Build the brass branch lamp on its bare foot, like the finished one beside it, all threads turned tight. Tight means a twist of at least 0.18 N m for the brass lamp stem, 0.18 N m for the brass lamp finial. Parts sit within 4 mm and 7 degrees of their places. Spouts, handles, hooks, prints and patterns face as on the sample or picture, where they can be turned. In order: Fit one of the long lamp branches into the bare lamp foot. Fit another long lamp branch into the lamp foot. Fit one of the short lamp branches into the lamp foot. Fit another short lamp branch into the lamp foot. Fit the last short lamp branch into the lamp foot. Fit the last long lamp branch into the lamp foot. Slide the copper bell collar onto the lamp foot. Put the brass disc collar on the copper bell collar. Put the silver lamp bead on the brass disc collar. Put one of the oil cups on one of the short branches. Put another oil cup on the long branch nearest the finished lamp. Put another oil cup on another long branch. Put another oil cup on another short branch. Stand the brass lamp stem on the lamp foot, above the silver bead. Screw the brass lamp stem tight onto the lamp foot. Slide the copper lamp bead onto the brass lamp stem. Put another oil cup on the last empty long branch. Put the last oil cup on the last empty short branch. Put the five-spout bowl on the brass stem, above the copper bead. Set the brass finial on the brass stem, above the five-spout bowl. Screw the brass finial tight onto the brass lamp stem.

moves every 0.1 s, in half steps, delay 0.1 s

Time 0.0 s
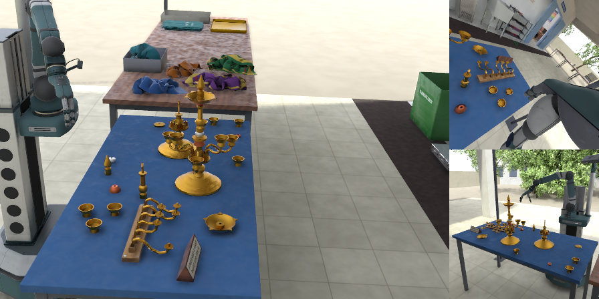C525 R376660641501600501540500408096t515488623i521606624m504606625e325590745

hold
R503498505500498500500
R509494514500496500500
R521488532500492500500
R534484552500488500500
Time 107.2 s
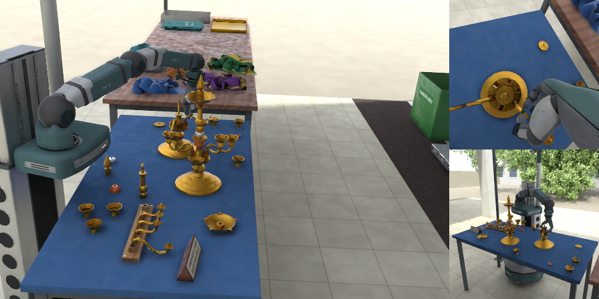C525 R475697743516577439472563572008t517531606i518564608m506544574e424626686

R498458498
R494440499500502500500
R486422501498504500500
R474408493497504503500t500498500i500501500
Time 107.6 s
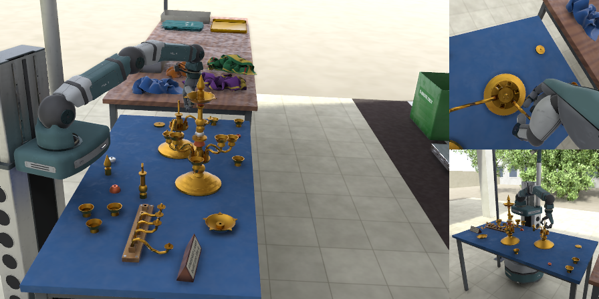C525 R474686743515577438473563573008t517531606i518564608m506543574e423622685

R460400478495506503500
R454400457495508503500t500499500
R450408439495510503500
R450424423493510504500
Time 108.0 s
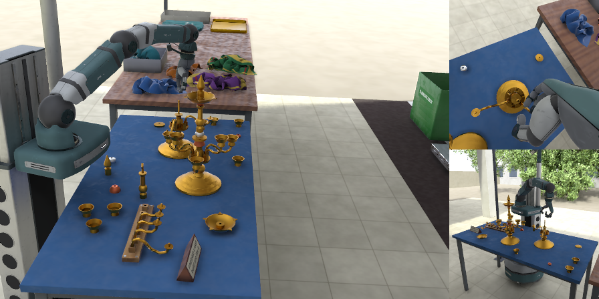C525 R465665737511575435475565572010t517529606i518565608m506544574e418607681

R453440408493510504500
R455452397493510504500
R457464391493510506500
R463478387493510506500
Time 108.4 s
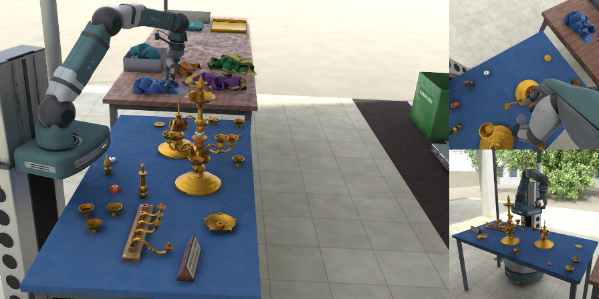C525 R454652716504573431479568571010t517530606i518565608m506544574e408585665

R466488385495510505500
R470496382495510505500
R474504381495510505500
R478514382495510507500
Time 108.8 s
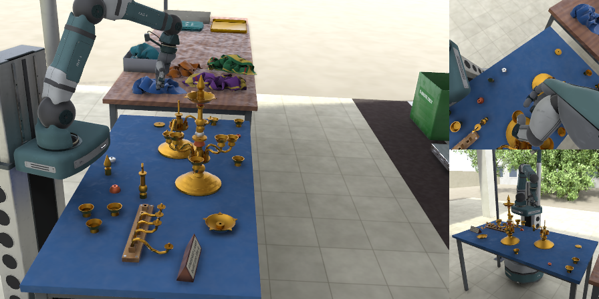C525 R446650690496570429482569570010t517530606i518565608m506544574e399572648

R482522383497510507500
R486528382499508506500
R489534384500508508500
R491542387502508508500
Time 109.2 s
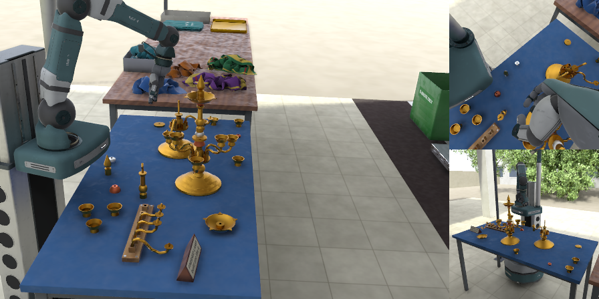C525 R442655664488569429483569570010t517530606i518565608m506544574e391567634

R496548390504508507500
R501554393504508509500
R504558397506508509500
R507564400508506507500
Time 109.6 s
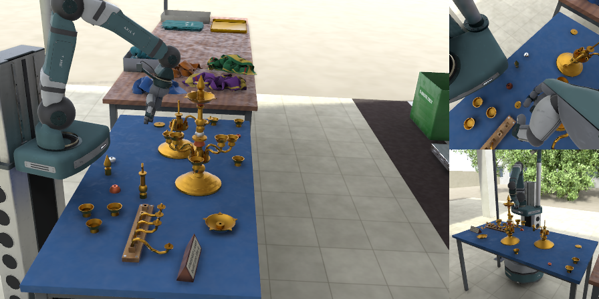C525 R441666639479570432483566574010t517530606i518565608m506544574e389566627

R509568402510506506500
R512572405509506504500
R515574409509506504500
R517578410509506502500
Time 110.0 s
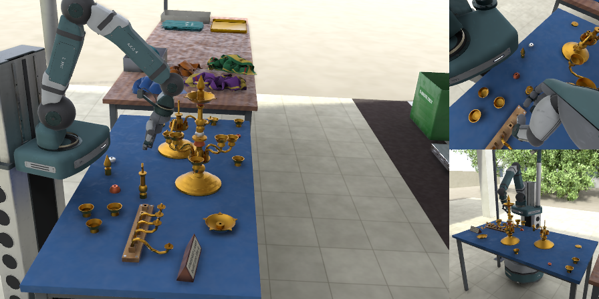C525 R443681616472574439485560579010t517530606i518565608m506544574e397568623

R519580412510504500500
R520580414510504500500
R521578420508504500500
R519574436506504499500
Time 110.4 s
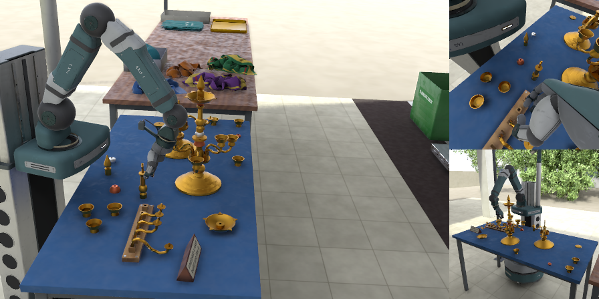C525 R446698596468578446487553584010t517530606i518565608m506544574e413574614

R513568456504502499500
R509556475
R505540493
R502524500
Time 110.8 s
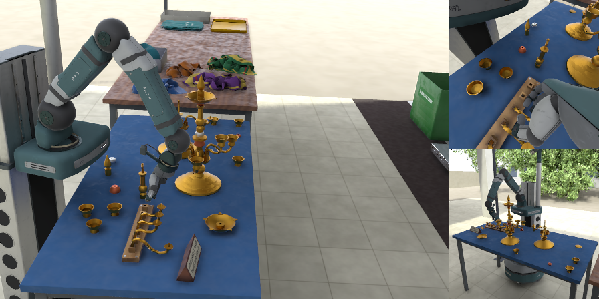C525 R449711588467579449489550586010t517530606i518565608m506544574e425583605

hold
R500502500
hold
hold
R500508500
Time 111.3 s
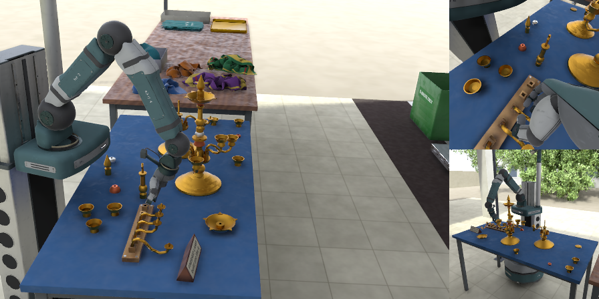C525 R449713588467579449489551586010t517530606i518565608m506544574e426584605

R500520500
R500528500500500500500
R500532500
R502528498
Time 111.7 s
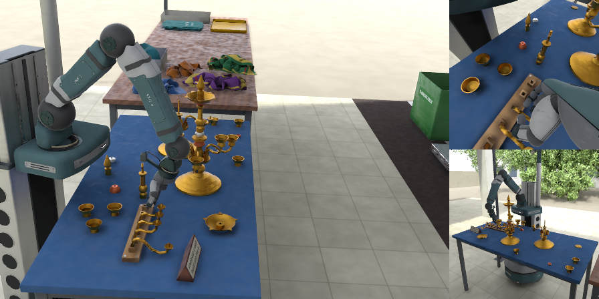C525 R449717588467579449489551586010t517530606i518565608m506544574e429587604

R500522498
R499518496
R499514496
hold
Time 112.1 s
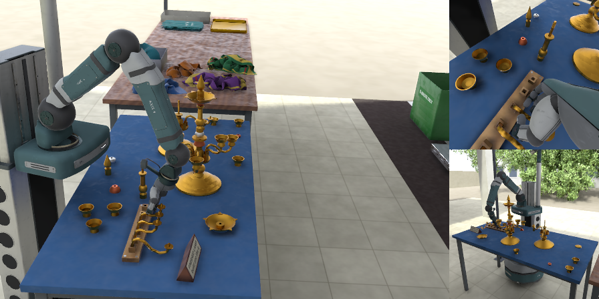C525 R449722588467579449489551586010t517530606i518565608m506544574e432590603

hold
Rt500505500i500495500
hold
Ri500495500
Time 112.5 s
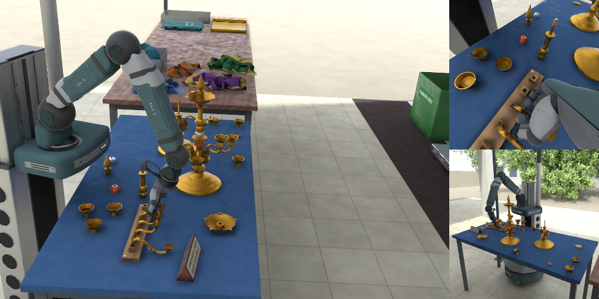C525 R449723587467580449489550586007t517532606i518563608m506544574e433591602

Ri500495500
Ri500495500
Rt500501500i500495500
Rt500502500i500495500
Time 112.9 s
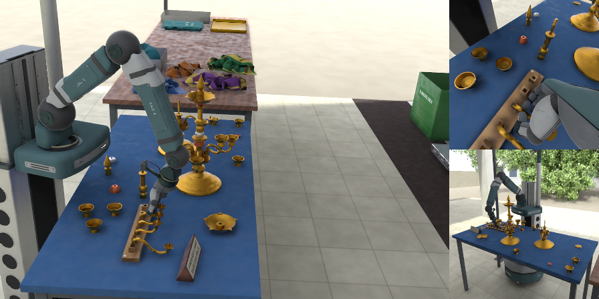C525 R449723587467580449489550586001t517535606i518557608m506543574e433590602

Rt500501500i501495499
Rt501501499i501497498
Rt502508495i502492494m500500497
Rt502514492i503488492
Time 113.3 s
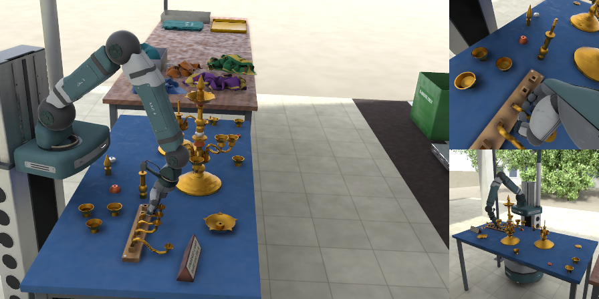C525 R449723587467580449489550586000t518535606i519554608m506543574e433590602

Rt501514492i502488492m500500497
Rt502515492i503486491m500500497
R500496500m500500497
R500490500m500500497
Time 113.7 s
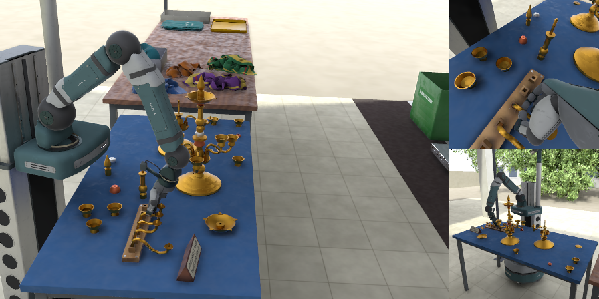C525 R449723587467580449489550586000t518537605i519554608m506544570e433591602

R500484500m500500497
R500482500
R500474500m500500497
R500466500
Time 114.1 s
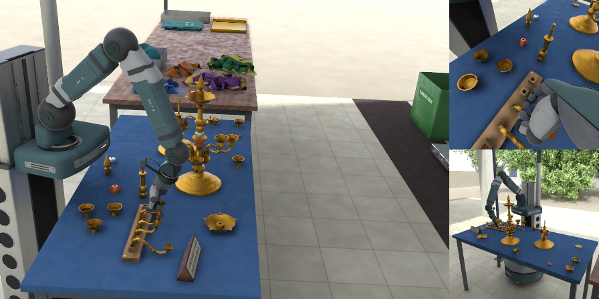C525 R449720587467580449489550586000t518537606i519554608m506544566e431589603

R500468500
R500474500m500501498
R500486500
hold
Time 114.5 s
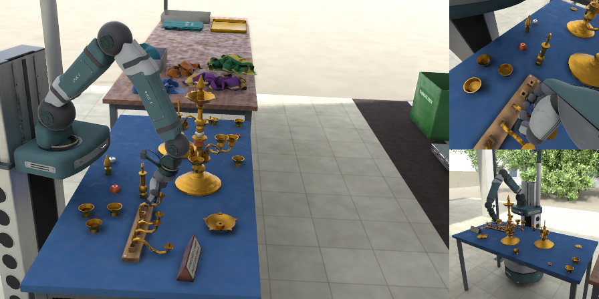C525 R449713587468580449489551586000t518537606i519554608m506544564e427585604

hold
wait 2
R498494509500498498500
R494486520500494498500
R487476536500486498500
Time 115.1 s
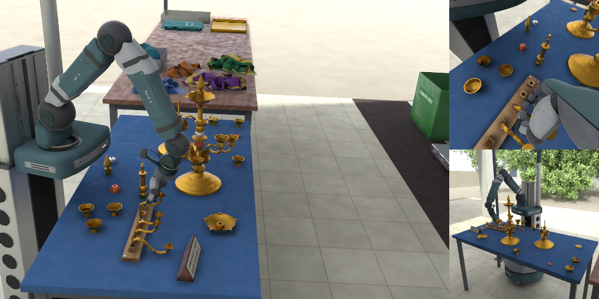C525 R449713588468580448489551585000t518537606i519554608m506545563e426584605

R483468553501480496500
R477456573499474496500
R474448588499468494500
R472444596499464494500
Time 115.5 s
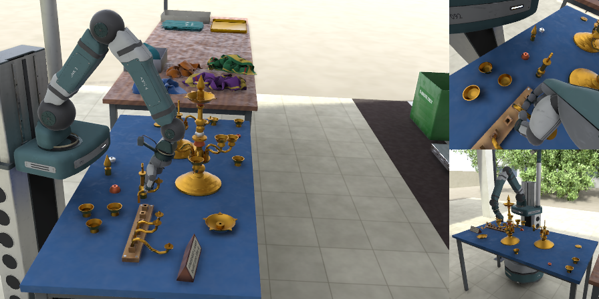C525 R446706600478580444477551583000t518537606i519554608m506545563e418577614

R473444598499464494500
R474448596499464494500
R478452595499464494500
R483456592499466494500
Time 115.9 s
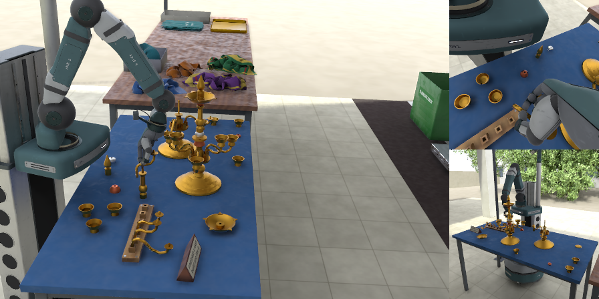C525 R441694623499580440459554573000t518537606i519554608m506545563e401569626

R487460591501468494500
R490462592501468496500
R493462598501468496500
R496464603503468495500
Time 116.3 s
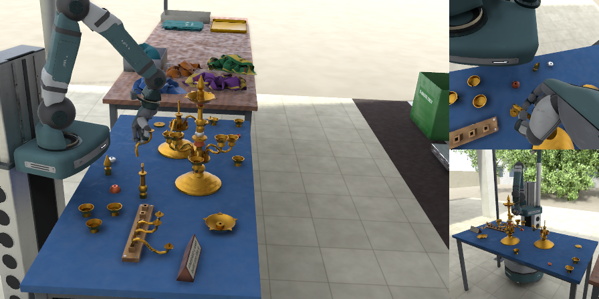C525 R437685645518579442444557560000t518537606i519554608m506545563e391566630

R501468608503470495500
R506472611503472495500
R509476613505472497500
R511480614505472497500
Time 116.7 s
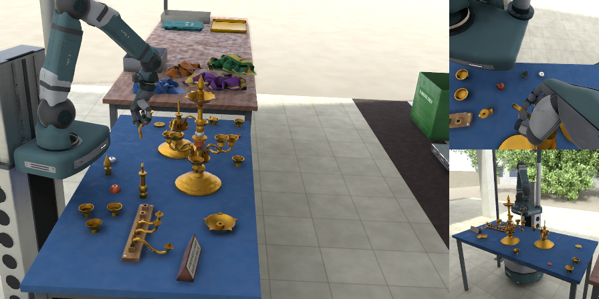C525 R437678670533579449434558547000t518537606i519554608m506545563e390567636

R515484615505474497500
R522488616503478497500
R524490618504480499500
R526494617504480499500
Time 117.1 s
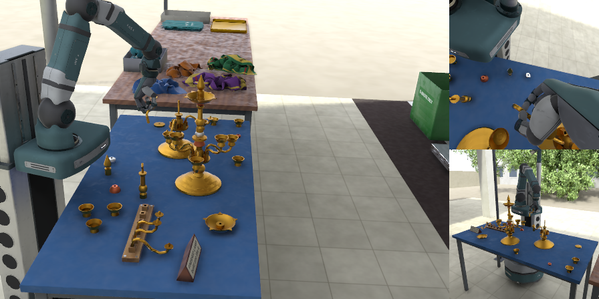C525 R439674696544580458427559535000t518537606i519554608m506545563e394571649

R530500616506482499500
R534504617506484499500
R538506617504486499500
R544512613504488499500
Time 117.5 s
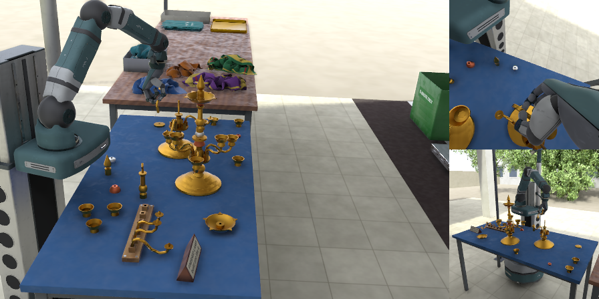C525 R446673722550580467423558526000t518537606i519554608m506545563e401581665

R549520610504488499500
R558530598504490499500
R563540582504494499500
R554550548
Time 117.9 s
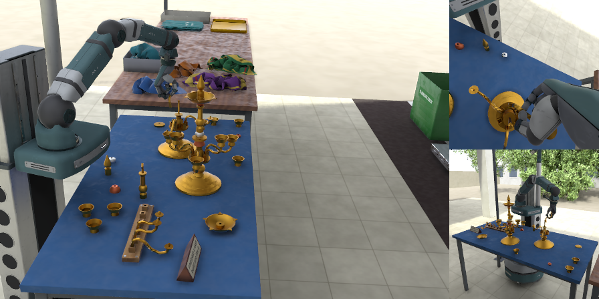C525 R456677746552581472421558520000t518537606i519554608m506545563e409601682

R538556516502498500500
R521544502
R508530498
R502516500
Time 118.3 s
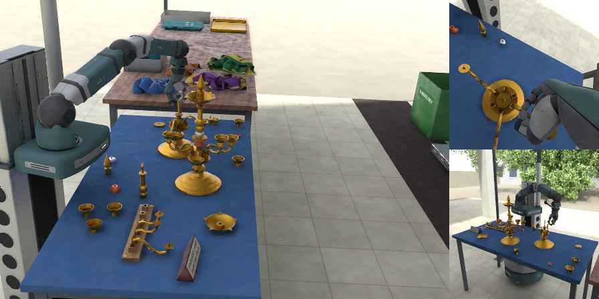C525 R464688752553581474421558519000t518537606i519554608m506545563e415617689

R500504500
hold
hold
R500504498
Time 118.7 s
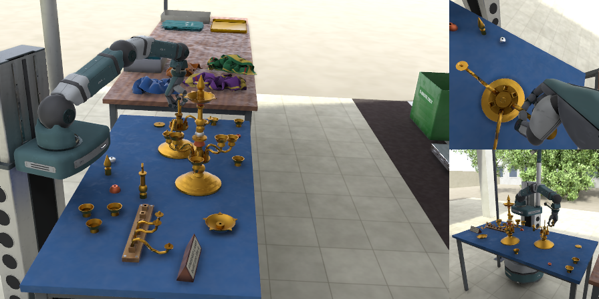C525 R465690752553581474421558519000t518537606i519554608m506545563e415617689

R500510498500502500500
R500512498t501514493i503485490
R500512500
R500510500
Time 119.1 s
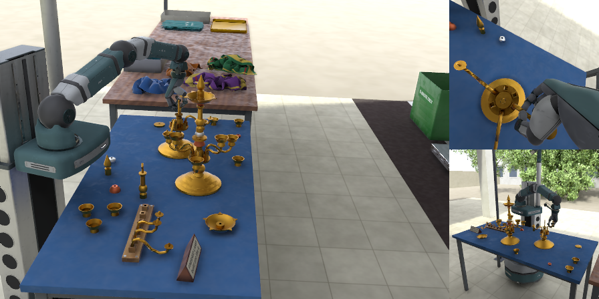C525 R465692752553581473421558520000t518537606i519554608m506545563e415618689

R500506498
R500504498
hold
hold
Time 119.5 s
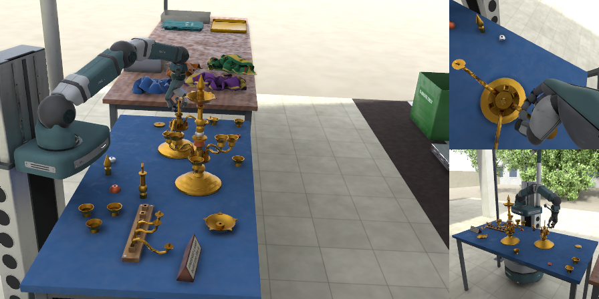C525 R465693752553581474421558520000t518537606i519554608m506545563e415618689

hold
R502502502
R505506503
R507508505
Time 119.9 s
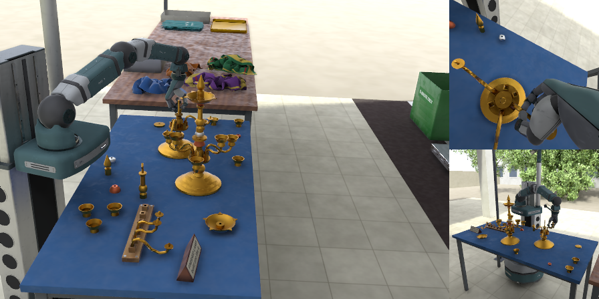C525 R465694752553581474421558520000t518537606i519554608m506545563e416619689

R505508505
R503510505
R503514503
R502512502
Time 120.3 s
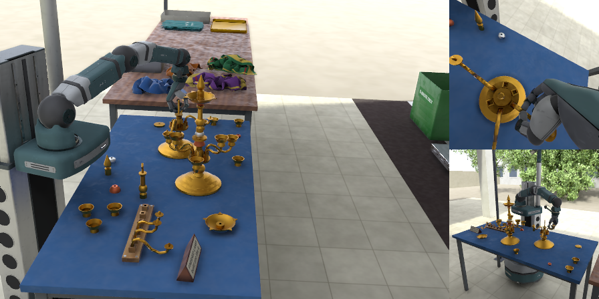C525 R466696753552581473421558520000t517537606i519554608m506545563e416623690

R502510500
hold
hold
hold
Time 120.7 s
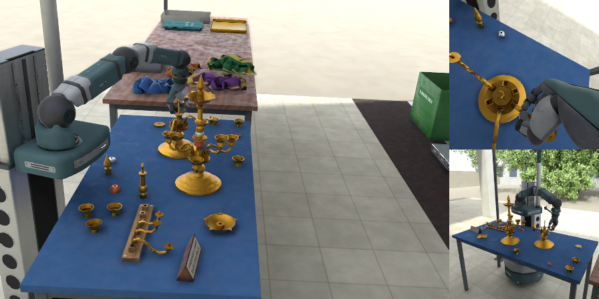C525 R466698753552581473421558520000t517537606i519554608m506545563e417624690

Rt501507497i501492495
Rt501500500i500499500
Rt500498500i500502500
Rt500495501i500504499
Rt500493500i499510499m500499503
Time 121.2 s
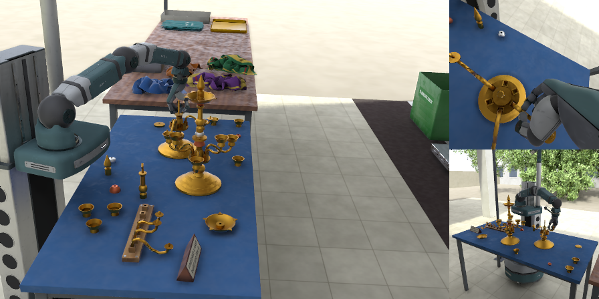C525 R466698753553581473421558520000t516535606i519555609m506545563e417624690

Rt501493500i499509499m500500506
Rt501497500i499505500m500498507
Rt501500500m500500506
Rm500500505
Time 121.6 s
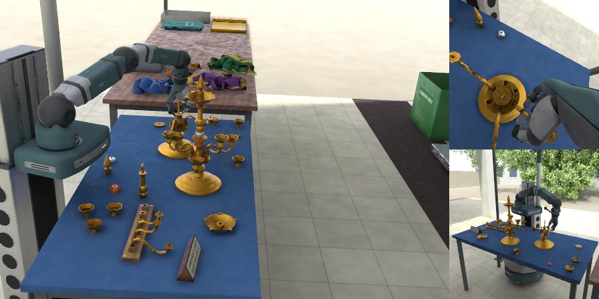C525 R466698753553581474421558520010t517529606i518564608m506543569e417624690

hold
Rt500501500m500500502
Rm500500501
Rm500500501
R500494500
R500486500
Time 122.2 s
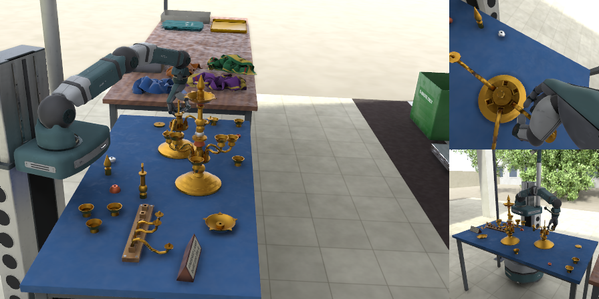C525 R466698753553581474421558520009t517530606i518564608m506543574e417623690

R498472498
R498458498
R490442500500506500500
R475428499496518499500
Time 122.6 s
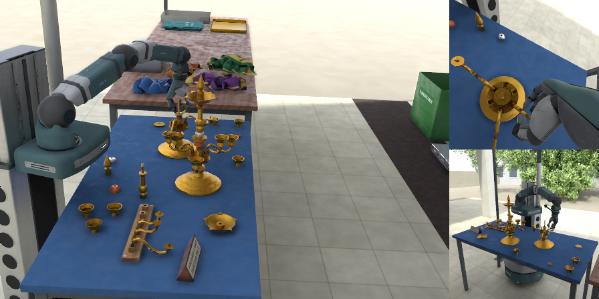C525 R466692753553581474421558520008t517530606i518564608m506543574e416621690

R459424480494528499500t500499500i500501500
R449430448494534499500
R447440418494536499500
R451456400492536500500
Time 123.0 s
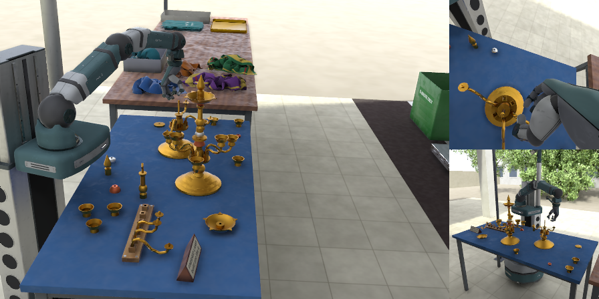C525 R458677748547579461427560533009t517530606i518565608m506544574e411607685

R459470390492534500500
R464480385494532499500
R468486382494530499500
R474492381492528502500
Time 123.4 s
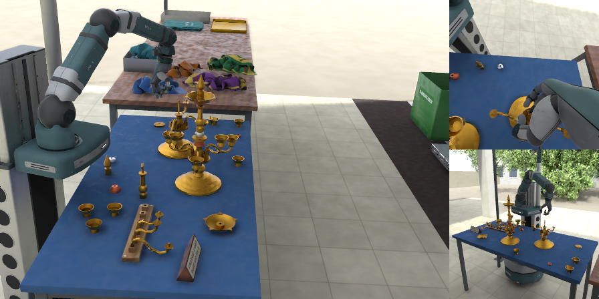C525 R447669724536577447438562547010t517530606i518565608m506544574e404585669

R478498380492528502500
R481502377494528501500
R483506377496526501500
R487510378497524503500
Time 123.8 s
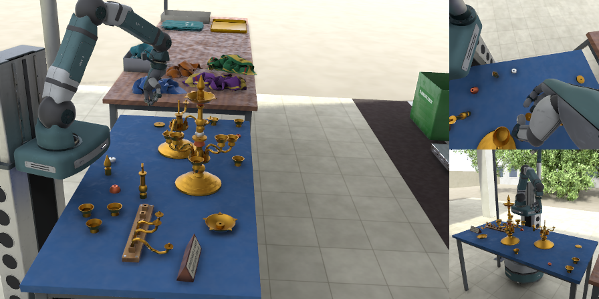C525 R441668697524574437449564557010t517530606i518565608m506544574e398574652

R490514379495524503500
R492516379497524505500
R496520378499524504500
R498526380499524504500
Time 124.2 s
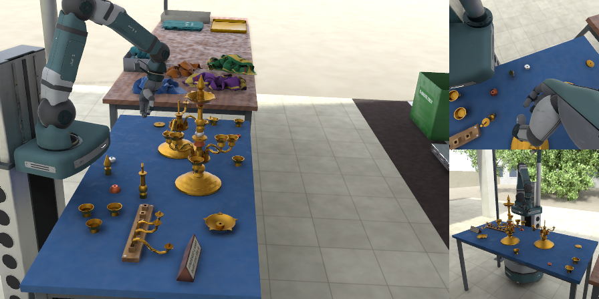C525 R438671670510573433459565564010t517530606i518565608m506544574e392568637

R503530385501522506500
R504530390501520506500
R506532396503518505500
R509534402505518505500
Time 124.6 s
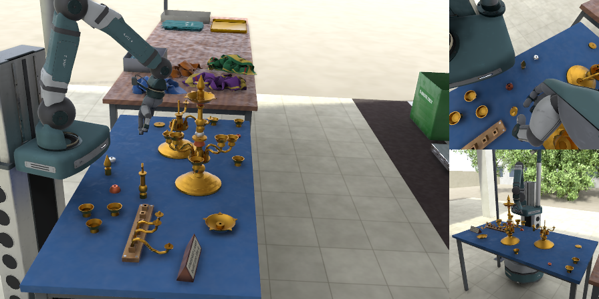C525 R438677643495574433468562571010t517530606i518565608m506544574e390566629

R511536403505518505500
R514538405507516503500
R517542402507514503500
R521546399507514503500
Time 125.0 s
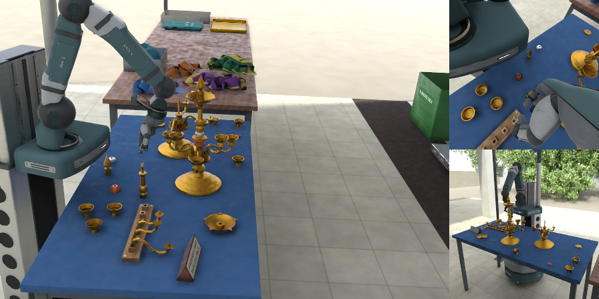C525 R440685620484577438476558578010t517530606i518565608m506544574e396567624

R524552396508516500500
R526554396508514500500
R527554400506512501500
R530554403506512499500
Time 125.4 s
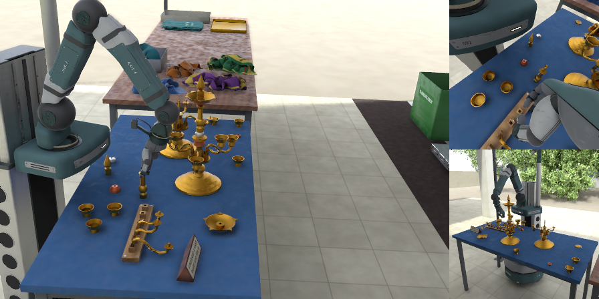C525 R444696596475580445485553584010t517530606i518565608m506544574e409572613

R525554419503510497500
R520556442502506498500
R515550468502502500500
R510538488500500500500
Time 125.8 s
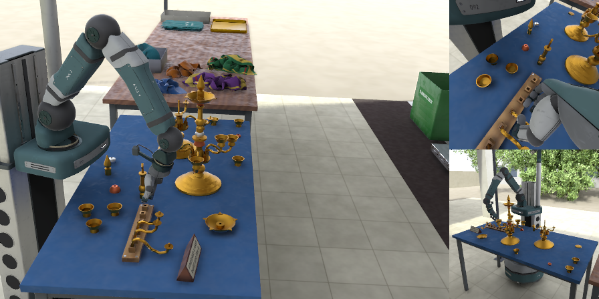C525 R448708578471582450492549587010t517530606i518565608m506544574e420581601

R504524499
hold
hold
hold
